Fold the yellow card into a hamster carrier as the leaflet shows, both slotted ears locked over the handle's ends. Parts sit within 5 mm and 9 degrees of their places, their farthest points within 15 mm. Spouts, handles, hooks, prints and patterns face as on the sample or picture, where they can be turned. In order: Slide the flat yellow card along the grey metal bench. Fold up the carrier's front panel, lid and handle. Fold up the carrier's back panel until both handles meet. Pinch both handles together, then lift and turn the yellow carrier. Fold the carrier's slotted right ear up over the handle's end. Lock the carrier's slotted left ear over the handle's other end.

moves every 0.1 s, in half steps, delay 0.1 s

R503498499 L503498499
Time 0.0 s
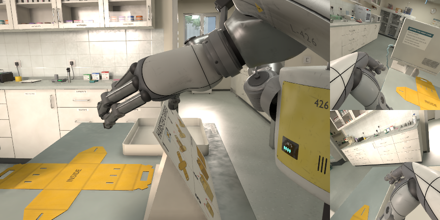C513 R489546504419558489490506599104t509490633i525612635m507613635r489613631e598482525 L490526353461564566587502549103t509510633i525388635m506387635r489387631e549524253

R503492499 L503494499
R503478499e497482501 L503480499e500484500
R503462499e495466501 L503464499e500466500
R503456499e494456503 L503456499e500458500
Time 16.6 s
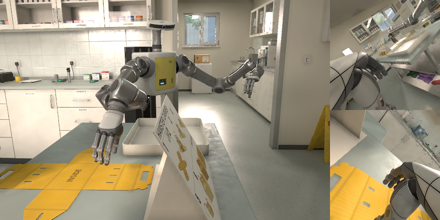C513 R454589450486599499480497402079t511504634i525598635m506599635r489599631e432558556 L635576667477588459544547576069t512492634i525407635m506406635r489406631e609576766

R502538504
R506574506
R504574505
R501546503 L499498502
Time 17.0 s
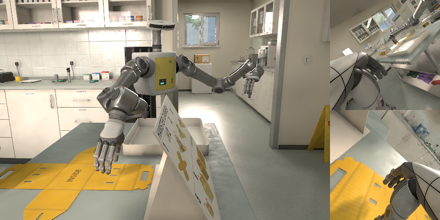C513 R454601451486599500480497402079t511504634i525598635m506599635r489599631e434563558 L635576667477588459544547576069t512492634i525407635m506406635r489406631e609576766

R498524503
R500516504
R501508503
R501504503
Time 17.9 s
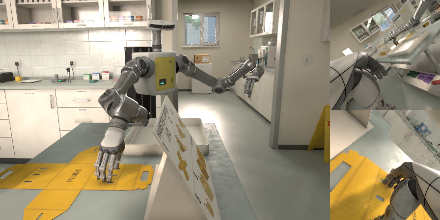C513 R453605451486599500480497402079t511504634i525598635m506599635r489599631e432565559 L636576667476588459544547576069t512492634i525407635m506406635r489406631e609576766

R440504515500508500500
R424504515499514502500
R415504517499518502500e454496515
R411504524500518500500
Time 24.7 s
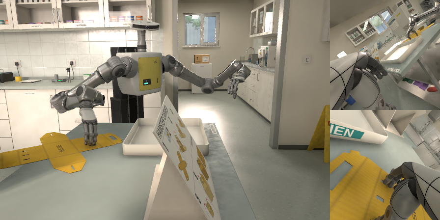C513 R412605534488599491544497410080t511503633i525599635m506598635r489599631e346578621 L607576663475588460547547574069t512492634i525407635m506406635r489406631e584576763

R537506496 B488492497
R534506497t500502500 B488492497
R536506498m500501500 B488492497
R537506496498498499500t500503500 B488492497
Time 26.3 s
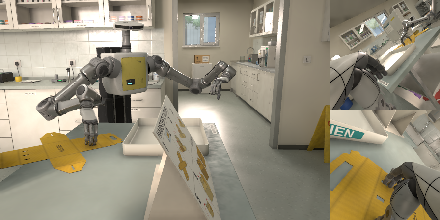C513 R413605535489599491544497410079t511503634i525599635m506599635r489599631e334584604 L579576660474588461550547573069t512492634i525407635m506406635r489406631e559576760

R544506496498498499500 B485490496
R544506496 B485490496
R544506496t500503501i499500500 B485490496
R544506496498498499500 B485490496
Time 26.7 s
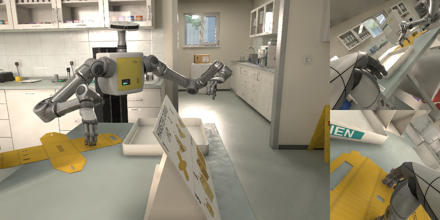C513 R412605535489599491543497410079t511504633i525599635m506599635r489599631e333585599 L571576660473588461551547572069t512492634i525407635m506406635r489406631e552576760

R544506496 B485490497
R543506495 B485490497
R544506496499498497500e532506477 B485490496
R546506497 B485490496
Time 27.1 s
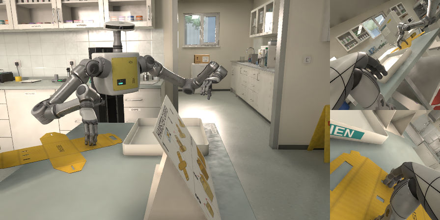C513 R413605535488599492543497410080t511503634i524599635m506599635r489599631e331586595 L563576659473588462552547571069t512492634i525407635m506406635r489406631e545576760

R544506496498498499500 B485490496
R544506496 B485490496
R546506497498498499500 B485490496
R546506497m500499500 B485490496
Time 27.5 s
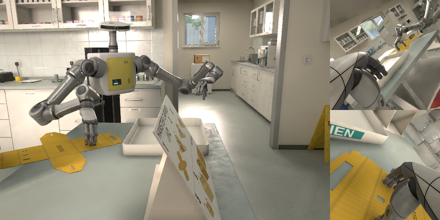C513 R413605535488599492543498410079t511504634i524599635m506599635r489599631e331587592 L554576658472588462553547571069t512492634i525407635m506406635r489406631e538576759

R546506497499498497500i501500500 B485489496
R546506497 B485489496
R544506496498498499500 B484490497
R544506496t500502500 B484490496
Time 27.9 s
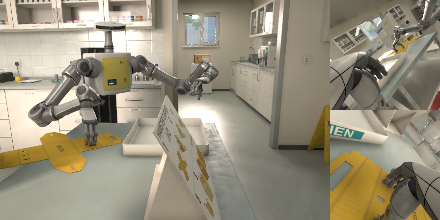C513 R413605535489599492543498410079t511503634i525599635m506599635r489599631e330589590 L547576658472588462553547570069t512492634i525407635m506406635r489406631e531576759

R546506497498498499500 B485490496
R546506497i500499500 B485490496
R544506496e536502486 B485490496
R546506497498498499500 B485489496
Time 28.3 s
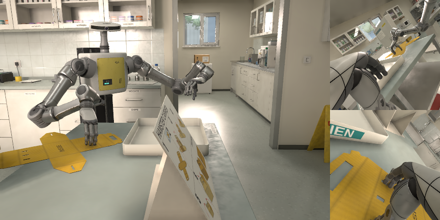C513 R412605535488599492543498410079t511504634i525599635m506598635r489599631e330589589 L538576658471588463554547570069t512492634i525407635m506406635r489406631e524576759

R546506497t500501500m500501501 B485490497
R544506496499498497500 B485490497
R543506498499498497500 B485490496
R544506496 B485490496
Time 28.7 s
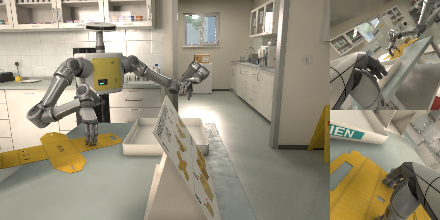C513 R413605535489599491543497410078t511504634i525599635m506598635r489599631e330589588 L530576658471588463555547569069t512492634i525407635m506406635r489406631e517576759

R544506496498498499500m501501500 B485490496
R543506498t500501500 B486490496
R543506498 B486490496
R543506495498498499500 B485490497
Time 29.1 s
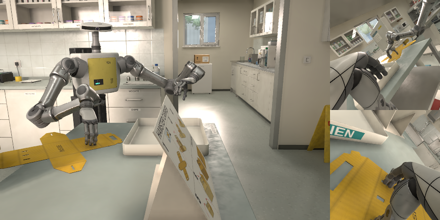C513 R413605535489599491543497410079t511504634i525598635m507599635r489599631e330589588 L522576657470588463556547568069t512492634i525407635m506406635r489406631e510576759

R541506497 B485490497
R541506497499498497500 B486491496
R541506497 B486491496
R541506497498498499500 B486491497
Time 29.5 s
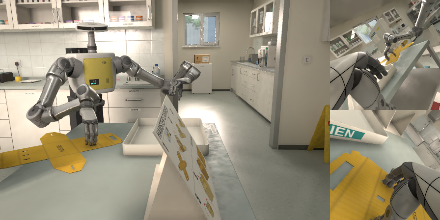C513 R413605535489599491544497410079t511504634i525598635m507599635r489599631e329588589 L514576657470588464557547568069t512492634i525407635m506406635r489406631e503576759

R540506498 B486490497
R540506498m499500500 B487491496
R539506497 B487491496
R539506497498498499500e532492493 B487491497
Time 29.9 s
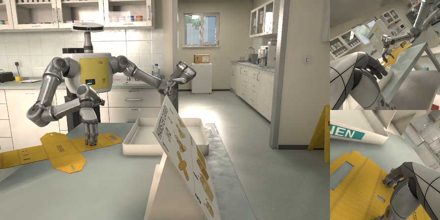C513 R413605535489599491543497410079t511504634i525598635m507599635r489599631e329587590 L507576657470588464557547567069t512492634i525407635m506406635r489406631e497576759

R539506497 B487491497
R537506496t500501500 B487491497
R537506496i499500500 B487492497
R536506498499498497500t500501500m501500500 B488492497
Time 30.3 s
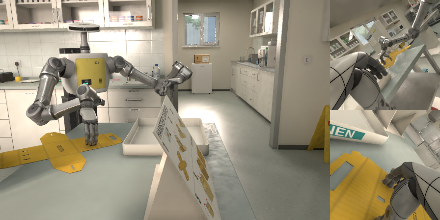C513 R413605535488599491544497410079t511503634i525598635m506599635r489599631e329585590 L500576658469588464558547567069t512492634i525407635m506406635r489406631e491576760

R536506498 B488492497
R534506497 B488492497
R533504499498500499500t500501501 B488492497
R533504499 B489492497
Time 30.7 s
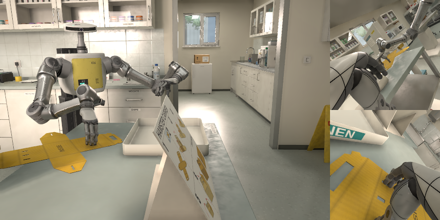C513 R413605535489599492544497410079t511503633i524599635m507599635r489599631e328583592 L493576658469588464558547566069t512492634i525407635m506406635r489406631e485576760

R532506498498498499500 B489492497
R532506498i501500500 B489492497
R532506498 B489493497
R529506498 B489493497
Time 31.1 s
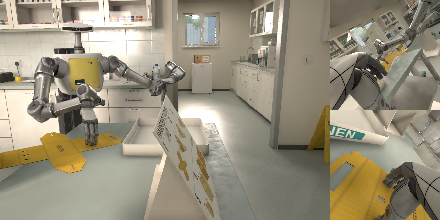C513 R413605535489599492544497410079t511504634i525599635m507599635r489599631e329581593 L487576658469588465559547566069t512492634i525407635m506406635r489406631e480576760

R527506497 B490493497
R527506497498498499500t500499500 B490493498
R525506496 B491494498
R526506499 B491494498
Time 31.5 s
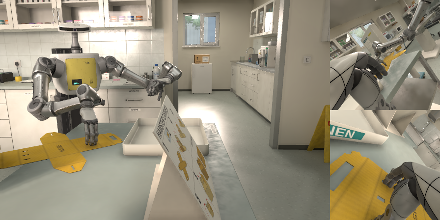C513 R413605535488599492544498410079t511504634i525599635m507599635r489599631e329579595 L482576658468588465559547565069t512492634i525407635m506406635r489406631e476576760

R524506498t500499499 B491494498
R524506498 B491494498
R523506500 B491494498
R522504499m499500500 B492494498
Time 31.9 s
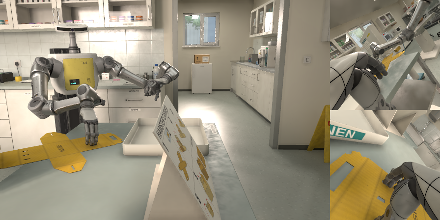C513 R413605535488599491544497410080t511503633i525599635m507599635r489599631e329577597 L477576659468588465560547565069t512492634i525407635m506406635r489406631e471576761

R522504499498498499500i499500500m499499500 B492495498
R520504498 B493495498
R519504500 B493495498
R517504499t500500501 B493495498
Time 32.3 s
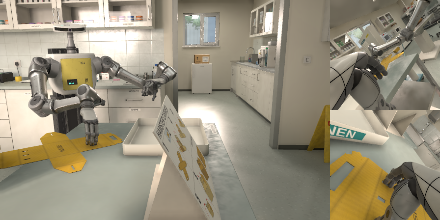C513 R413605535488599491544497410079t511503633i524599635m506598635r489599631e329575599 L473576659468588465560547564069t512492634i525407635m506406635r489406631e468576761

R517504499 B493496498
R514504499i501500500 B494496498
R513506498 B494496498
R513506498 B495496499
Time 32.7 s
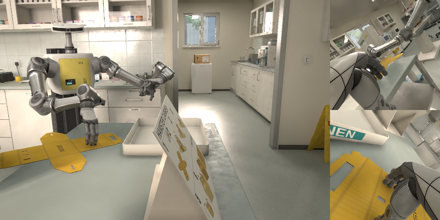C513 R413605535488599491544497410078t511504634i525599635m506598635r489599631e329573600 L469576659468588465561547564069t512492634i525407635m506406635r489406631e465576761

R510506499t500499500 B495497499
R510506499498498499500 B495497499
R510506499 B495497499
R509506501 B496497499
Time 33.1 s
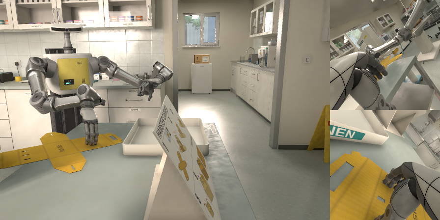C513 R413605535488599491544497410079t511504634i525599635m506598635r489599631e329571602 L466576659468588466561547564069t512492634i525407635m506406635r489406631e463576761

R507506500 B496497499
R507506500 B497498499
R504506500 B497498499
R504506500t500498499 B497498499
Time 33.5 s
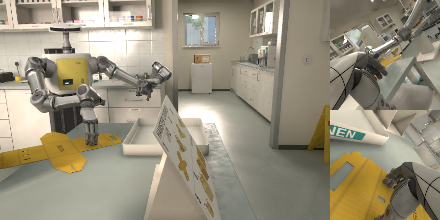C513 R413605535488599491544497410079t511504634i525599635m506598635r489599631e330570603 L464576659468588466561547564069t512492634i525407635m506406635r489406631e461576761

R503506499
R500506500 B498499500
R502504501
Rm501501500 B499499500
